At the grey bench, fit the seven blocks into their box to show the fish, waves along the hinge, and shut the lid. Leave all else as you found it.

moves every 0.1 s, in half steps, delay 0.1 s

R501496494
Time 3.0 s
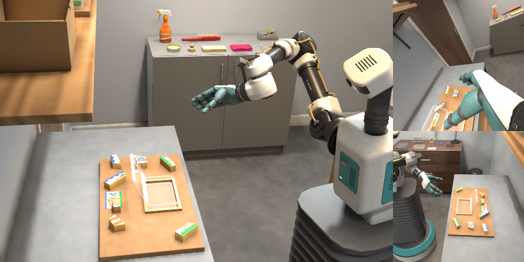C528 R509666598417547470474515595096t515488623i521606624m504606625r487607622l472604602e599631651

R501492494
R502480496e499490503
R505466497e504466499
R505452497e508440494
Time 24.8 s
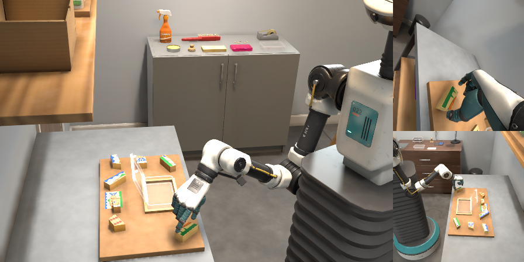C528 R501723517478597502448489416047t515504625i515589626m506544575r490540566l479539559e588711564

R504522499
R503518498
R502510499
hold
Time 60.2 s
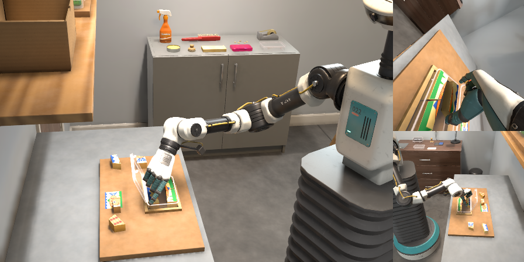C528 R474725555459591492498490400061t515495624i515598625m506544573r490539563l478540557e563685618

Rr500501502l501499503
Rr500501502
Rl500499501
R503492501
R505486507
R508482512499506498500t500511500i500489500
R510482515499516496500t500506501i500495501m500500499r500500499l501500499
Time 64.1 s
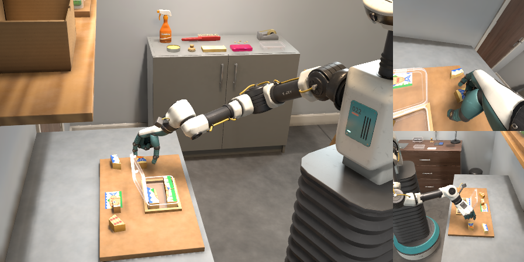C528 R462718601483596480417497556044t515507625i515587625m506544574r490540566l479539559e566674630

R466498521491542508500
R463498520491542508500
R462498519492542510500
R459498518491542511500
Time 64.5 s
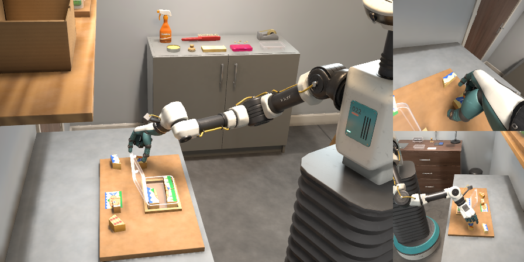C528 R454719605472594479435498576044t515507625i515587625m506544574r490540566l479539559e562682620

R460498516492542513500
R459500514495542513500
R457500512495542513500
R455500509496542512500
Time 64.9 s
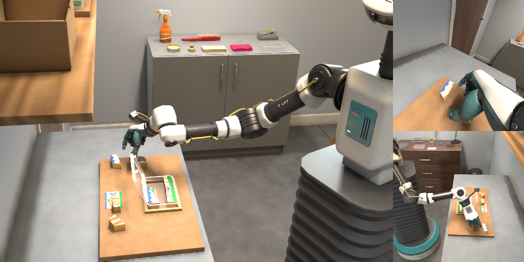C528 R446719609460590483459499591044t515507625i515587625m506544574r490540566l479539559e556687607

R457500508496540512500
R463504503498534511500
R475502503498524508500
R488500501499514506500
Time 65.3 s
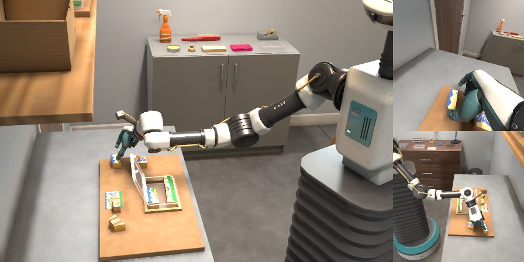C528 R437720611450586493484499599044t515507625i515587625m506544574r490540566l479539559e546685592

hold
hold
hold
hold
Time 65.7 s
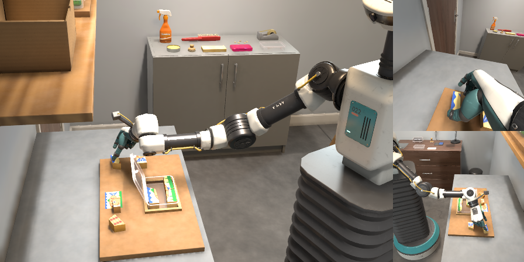C528 R435720611448585495490499600044t515507625i515587625m506544574r490540566l479539559e544684588

hold
R504494499
hold
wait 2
R504508499
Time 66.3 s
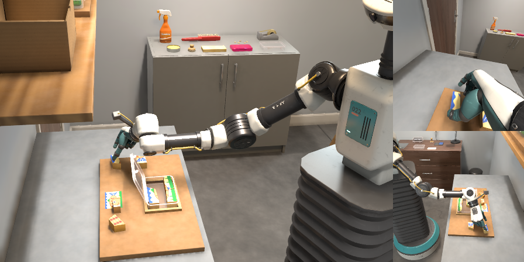C528 R435720611448585495490499599044t515507625i515587625m506544574r490540566l479539559e544684589

R504520499
R503530498
R503528498
R503520498
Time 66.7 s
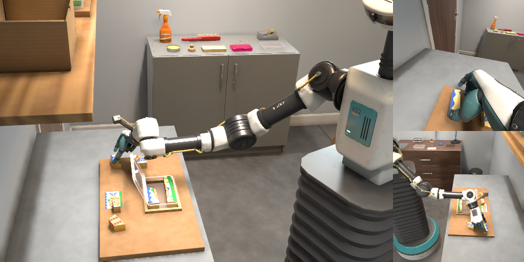C528 R435725611448585495490499599044t515507625i515587625m506544574r490540566l479539559e544684588

R503512501
R503504501
hold
hold
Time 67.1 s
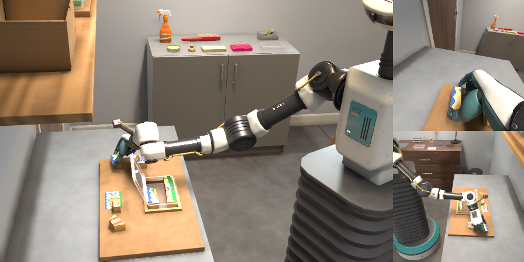C528 R435728611448585495490499599044t515507625i515587625m506544574r490540566l479539559e544684586

Rt500504500i500495500
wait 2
Rt500503500i500495500
Rt500503500i500495500
Rt500499500i500499500
Rt500504500i500496500m500500498r500500498l500500499
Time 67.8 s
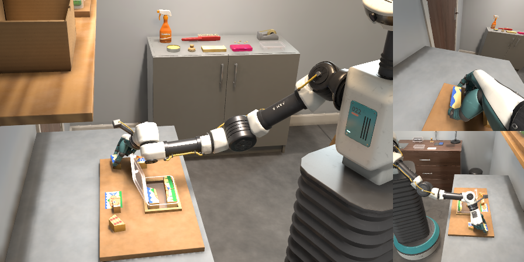C528 R435728611448585495490499599038t515510625i515581626m506544574r490540566l479539559e544684586

Rt500505500m500500497r500500497l501500497
R509488499t501507500i501495500m500500497
R515474497i501494499m500500497r500500497l501500497
R531464496500504500500m500500497r500500497
R554460490t500506499m500500497l500501498
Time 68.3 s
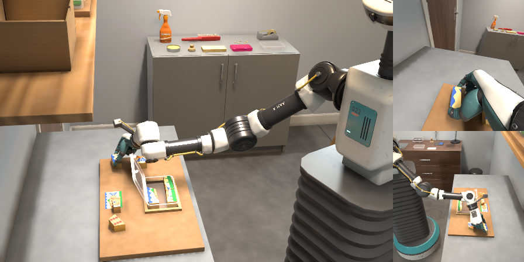C528 R436726611448585495490499600036t515511625i515580626m506544571r490540563l479539556e545685588

R576466480500506500500i500495500m500500497r500501498
R587470467
R587476457500506500500
R583480448t500505500m500500499r499501499l500501499
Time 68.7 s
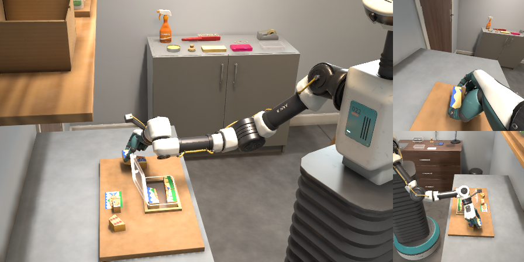C528 R448720608447585497493499600036t515511624i515581625m506544567r491541560l479540554e554691596

R575482436500506500500
R567482428
R558482419500506500500
R549484413499506498500
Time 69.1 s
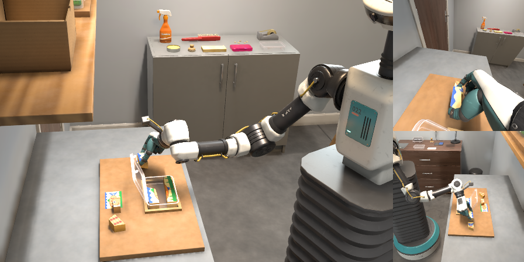C528 R462717597447585499497499600036t515511624i515580625m506544566r490542559l478541554e563697596

R538488411499506498500
R525492417500504500500
R516502431500504500500
R509512453500504500500
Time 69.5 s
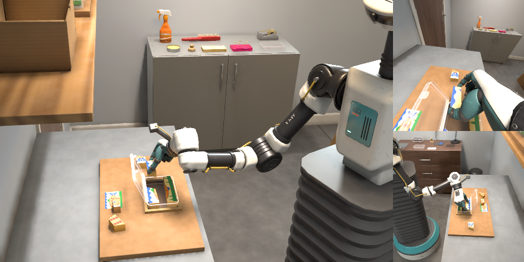C528 R470715581448585501500499600036t515511624i515580625m506544566r490542559l478541554e566703581

R505514475
R503508491
hold
hold
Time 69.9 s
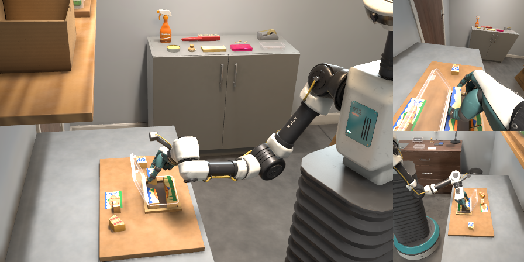C528 R471718574448585502502499600036t515511624i515580625m506544566r490542559l478541554e567704574

hold
R502502499500502500500
R503506501
R503510501
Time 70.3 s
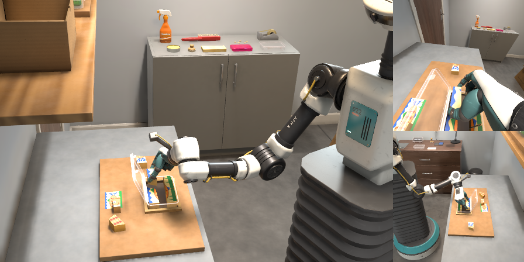C528 R471718574448585502503499600036t515511624i515580625m506544566r490542559l478541554e567704574

R503512501501502502500
R500514500
R499514498499500503500
R497510499498500504500
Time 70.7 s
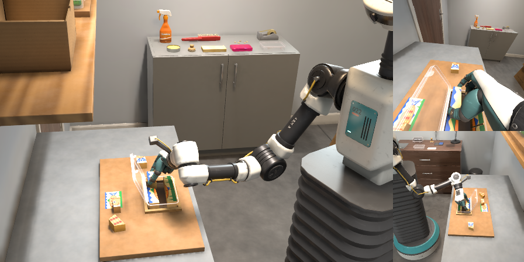C528 R471721574447585503504499600036t515511624i515580625m506544566r490542559l478541554e567704573

R499508498t500504500i500496500
R500504500499500503500t500501500i500499500
Rt500499500i500501500
R502498499501500502500t500497500i500503500
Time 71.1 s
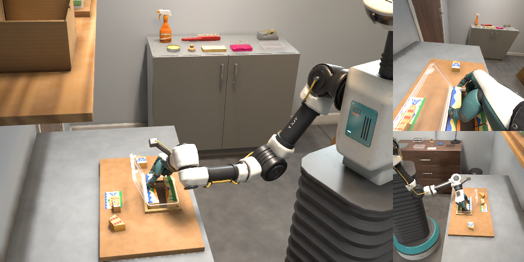C528 R470723574446584502504500600037t515510624i515581626m506544566r490542559l478541554e568704574

Rt500495500i500505500
Rt500497500i500505500m500500501r500500501l500500501
Rm500499504r500500502
Rm500500506r500501503l500500502
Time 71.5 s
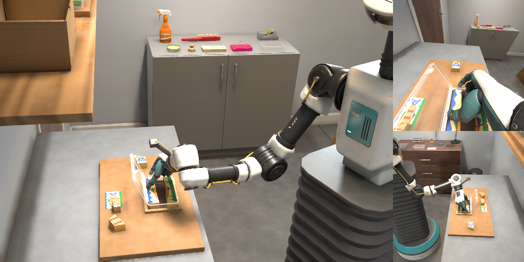C528 R470723574445584502504500600044t515506624i515586626m506544567r490541560l478541554e568704574

Rm500500505r500501503l501498503
Rm500500504r500500502l501498503
Rr500500502l501499503
Rl500500502
Rr500499501
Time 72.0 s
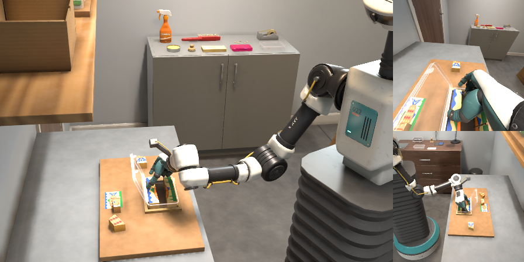C528 R470723574445584502504500600044t515506624i515587626m506543574r490542564l479539558e568704574

Rr500499501
R503496508
R505494521r500499501
R507494534501500494500
R510492539499500484500
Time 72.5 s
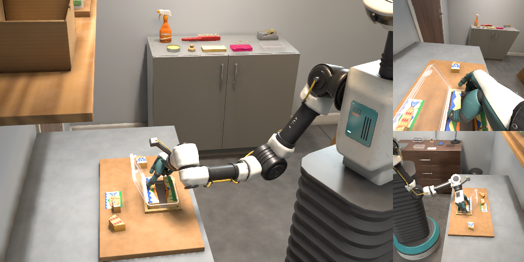C528 R470723577445584502504500600044t515506624i515587626m506543574r490541565l478539559e568704575

R512492538498500472500
R515490536498500465500
R519492531499500464500
R521496524501500466500
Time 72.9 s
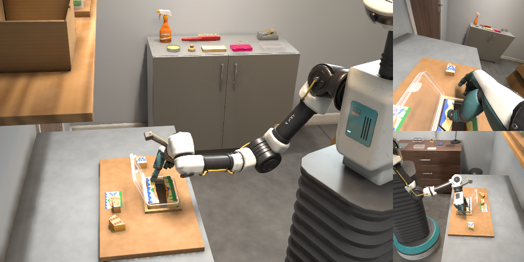C528 R473723584461592501504500600044t515506624i515587626m506543574r490540566l478539559e564702582

R519506516499500474500
R511516509
R505518504
R503516501
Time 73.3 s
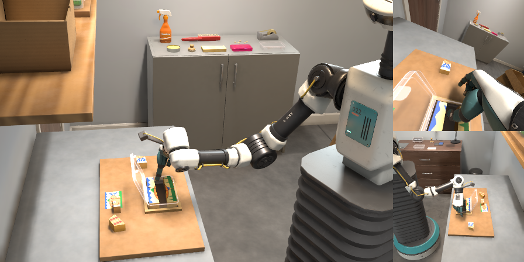C528 R476725587475597501503500600044t515506624i515587626m506543574r490540566l478539559e561700584

R501508497
R495502496
R489498495
R491498497
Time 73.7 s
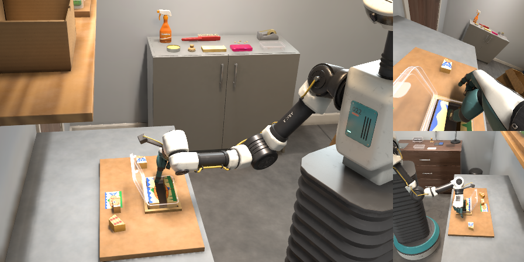C528 R475727587475597501504500600044t515506624i515587626m506543574r490540566l478539559e562700584

hold
R499496498
R504492499
R510486500
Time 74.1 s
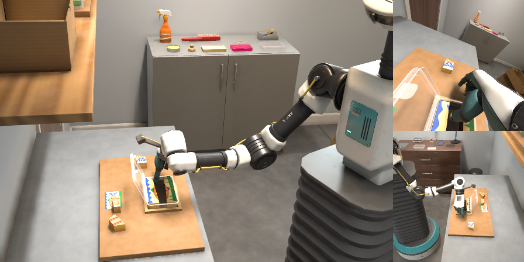C528 R474727587475597501504500600044t514506624i515587626m506543574r490540566l478539559e561699583

R513478501
R513474501
R509476499499496496500t500493500i500507500
R508482497496488491500
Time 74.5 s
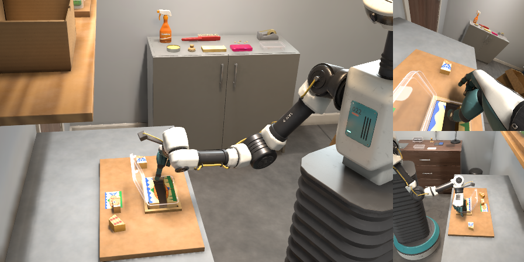C528 R476724587475597501503500600044t515506624i515587626m506543574r490540566l478539559e561700584

R503488493493478486500
R501494494489472481500
R496498498490468478500
R492500503491468477500
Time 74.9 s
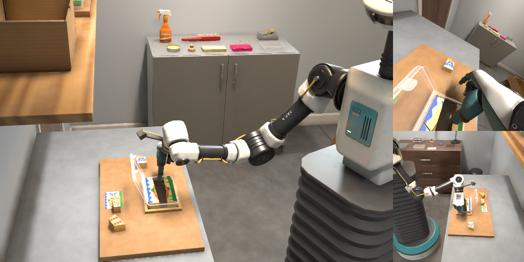C528 R476723586486599493489506599054t515500624i515594626m506543574r490540566l478539559e560698587

R491506504491470477500
R493508505494474480500
R497514502495480486500
R500518500
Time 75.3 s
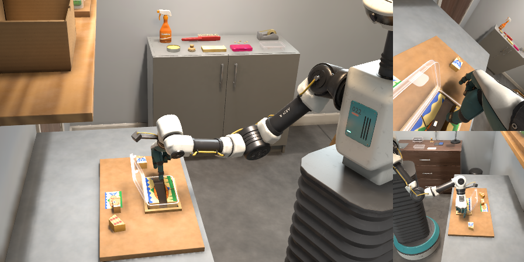C528 R475725587502599487472514595054t515500624i515594626m506543574r490540566l478539559e557695590

R502520499
R503518501
R504510499500500500500
R510502500
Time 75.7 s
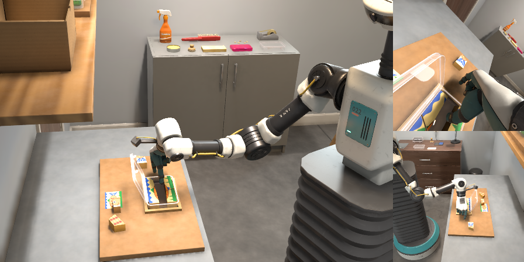C528 R475729587504599486469515594054t515500624i515594626m506543574r490540566l478539559e557695590

R513498501
R511496502
R508496502
hold
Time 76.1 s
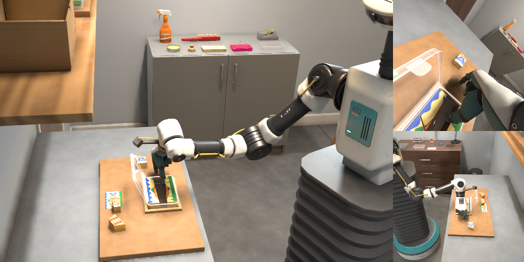C528 R476729587504599486469515594054t516499624i515594626m506543574r490540566l478539559e558696591

R502492499
R496486498
R492478496
R493472497
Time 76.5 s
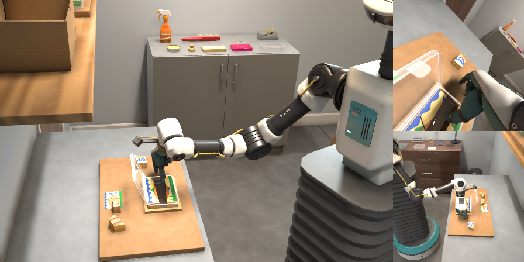C528 R476728587505599486469515594054t515500624i515594626m506543574r490540566l478539559e558696592

R496474498
hold
R502492499
hold
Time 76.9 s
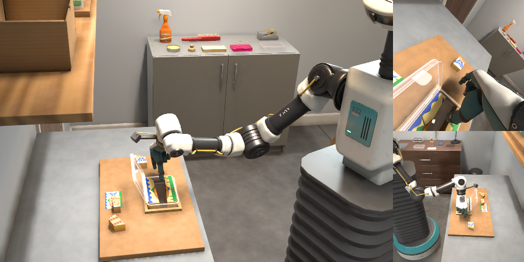C528 R475725587505599486469515594054t515500624i515594626m506543574r490540566l478539559e556694591

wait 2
R496484505
R489472515500502500500t500506500i500495500
R473470535503508501500t500512500i500489500
R461478553504514502500t500512500i500489500
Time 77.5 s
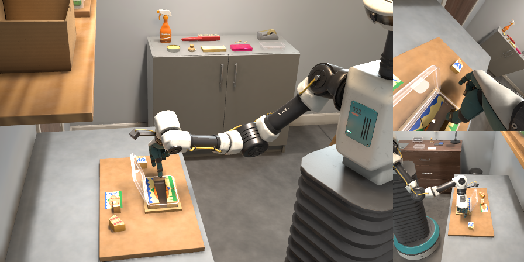C528 R473722589505599486470515594049t515503624i515591626m506543574r490540566l478539559e555693592

R453488566506520501500t500503500i500498500
R452490572507524503500t500506500i500495500m500500497r500500498l501500498
R455492569508526502500t500501500i500498500m500500501r500500501l501500501
R462494565508526502500t500505500i500493500m500500499r500500499l500500499
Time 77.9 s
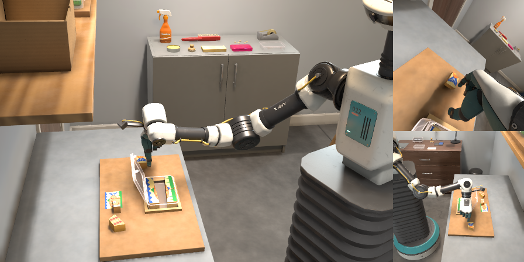C528 R464720601502599489483511598036t515512624i515582626m506543572r490540565l479539558e548687592

R472498551507524503500t500499500i500499500m500500502r500500501l500500501
R482500534507518503500t500499500i500501500
R492500517504512502500t500499500r500500501
hold
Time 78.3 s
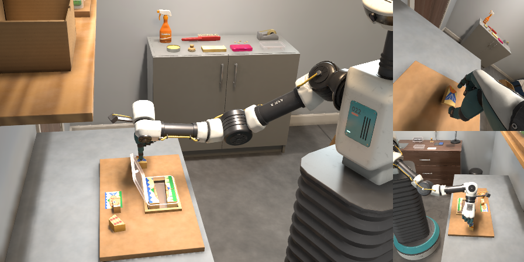C528 R458720611500600493497507600034t515512624i515580626m506543574r490540566l479539559e541680588

hold
hold
R503508501
R502522499
R503530498
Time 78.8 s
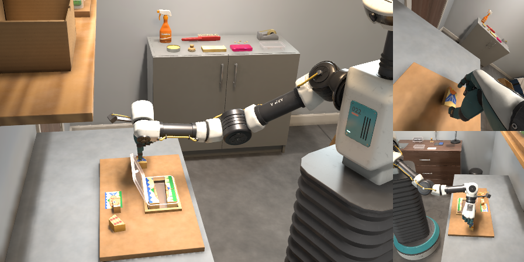C528 R458721611500600493498507600035t515513624i515581626m506543574r490540566l479539559e540679588

R503528498
R504520499
R504512499
R504504499
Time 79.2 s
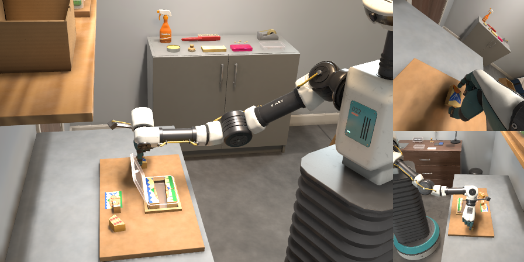C528 R458727611500600493498507600035t515513624i515581626m506543574r490540566l479539559e540680586

hold
hold
Rt500505500i500495500
hold
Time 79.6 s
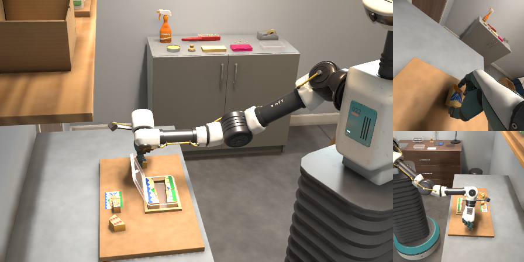C528 R458728611500600493498507600035t515513624i515581626m506543574r490540566l479539559e541680586

Rt500505500i500495500
Rt500504500i500494500
Rt500501500i500498500
Rt500505499i501494499m500500498r500500499l500500499
R503494501i501494499m500500497r500500497l500500497
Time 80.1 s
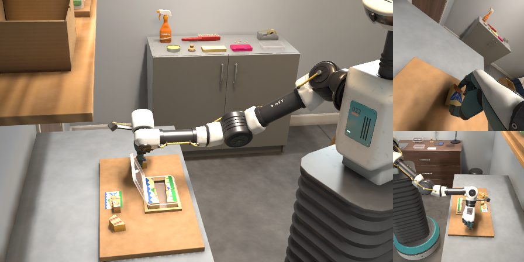C528 R458728611500600493498507600028t515517625i515576626m506543574r490540566l479539559e541680586

R503492501t501507499i501493499m500500497
R503488501500498500500m500500497r500500497
R503486498500488500500m500500497r500500497l501501498
R503484498500476500500t500507499m500500497l501501498
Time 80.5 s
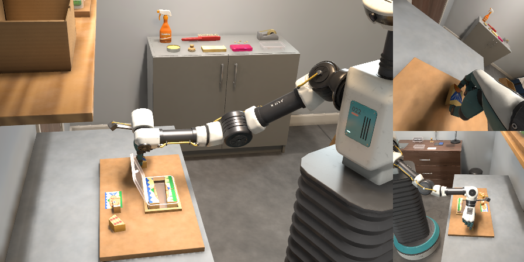C528 R458728611500600493498507600027t515517624i515575626m506543571r490540563l478539556e540680586

R503484498501466502500
R504484499501460502500m500501498r500501498l500500499
R506484498500458500500
R505484497500456500500
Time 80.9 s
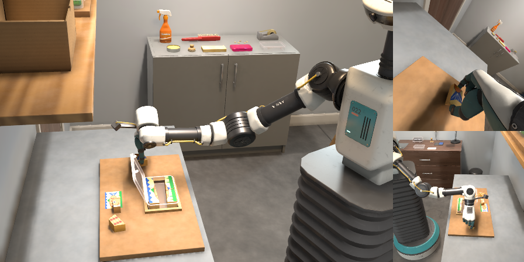C528 R458725611501600494479506597027t515518624i515575626m506544568r490540560l479540554e545684592

R504484495500456500500
R504486495500456500500
R504484495500458500500
R505484494500458500500
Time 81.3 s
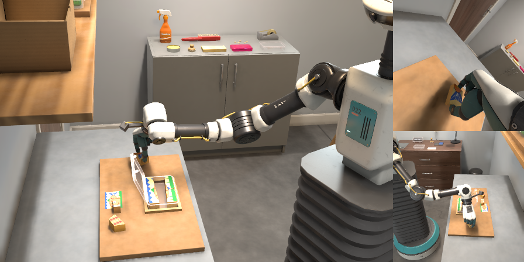C528 R459723610503600495451506587027t515518624i515575626m506544567r490541559l479540554e550685600

R504484492498456501500
R507484493498456501500
R506484491500456500500
R508484490500458500500
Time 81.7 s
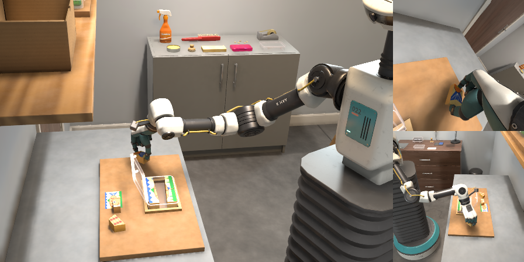C528 R459721609504600495428506570027t515518624i515575626m506544567r490541559l479540554e554684610

R506486488500458500500
R508486487500456500500
R508486487500456500500
R510486486498456501500
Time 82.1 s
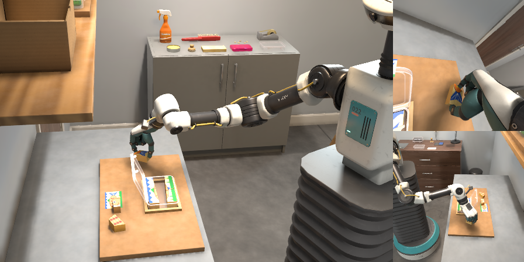C528 R460719607506600497412506547027t515518624i515575626m506544567r490541559l479540554e558679619

R510488486498458501500
R510488483500456500500
R510488483500456500500
R509490482500456500500
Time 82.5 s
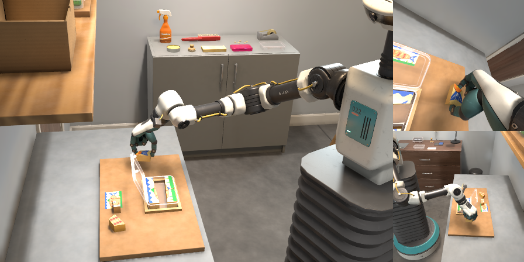C528 R462717605506600499402506519027t515518624i515575626m506544567r490541559l479540554e560672628

R509490482500458500500
R511492480500458500500
R512490479500456500500t501506500m500500499r500501500
R512492479498456501500
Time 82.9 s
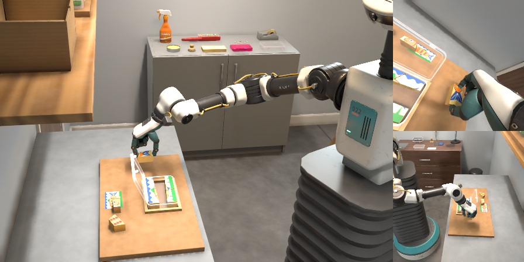C528 R463716602506600501401506490027t515518624i515575626m506544567r490541559l479540554e560664633

R512492479500458500500
R512494479499458498500
R513494477499456498500
R513494477500456500500
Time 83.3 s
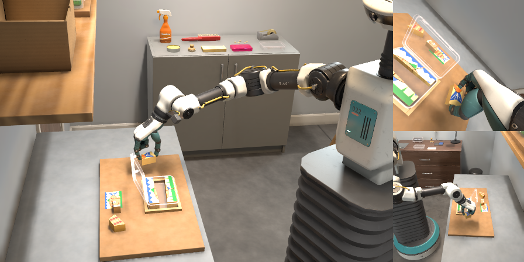C528 R465716598506600503408507462027t515517625i515575626m506544566r490542559l479540554e560658636

R515494475500456500500
R516496474500456500500
R516496474500456500500
R518496473500456500500
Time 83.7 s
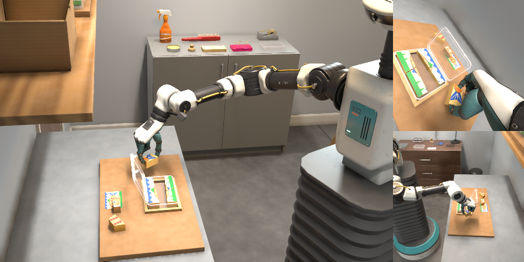C528 R468715594505600504422507437027t515517625i515575626m506544566r490542559l479540554e559658635

R518496473500456500500
R517496471500458500500
R517498471500458500500
R518498470500456500500
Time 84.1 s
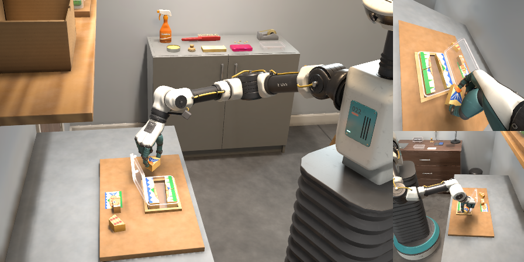C528 R470715589504600505444507418027t515517625i515575626m506544566r490542559l479540554e557662632

R518498470500456500500
R519498468500456500500
R519500468500458500500
R519502468500458500500
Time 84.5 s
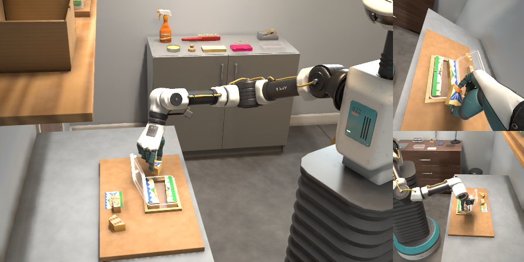C528 R474715583502600506470506405027t515517625i515575626m506544566r490542559l479540554e554667626

R518506470500462500500
R516510474500468500500
R511508485500480500500
R507502493
